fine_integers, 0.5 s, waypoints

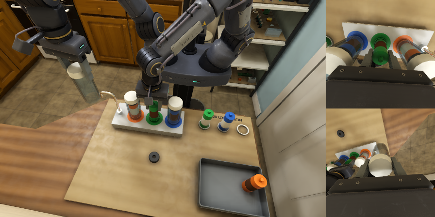R 488 -322 316, 0 0 -100, -16 -99 0, 56. L 434 -113 127, 0 0 -100, 1 -100 0, 38. Base. Camera 814 -12 660, -58 -9 -81, -17 98 1
48757,-32229,31644,-31298,2577,-38,5604,43423,-11300,12703,31415,203,33,3814,0,0,0

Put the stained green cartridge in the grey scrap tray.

48778,-32235,31685,-31295,2577,-36,4618,47015,-8635,16703,31402,315,2,0,0,-4,0
